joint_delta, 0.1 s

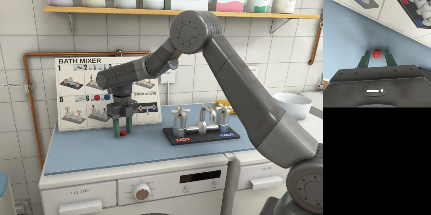R joints -1 56 55 0 69 -168, 711 -54 24, 0 0 -100, -19 -98 0, 44. Torso joints 410. Base. Camera 71 589 471, 54 -76 -36, -81 -59 3

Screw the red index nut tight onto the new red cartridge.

R500501498501502501460 B500500500
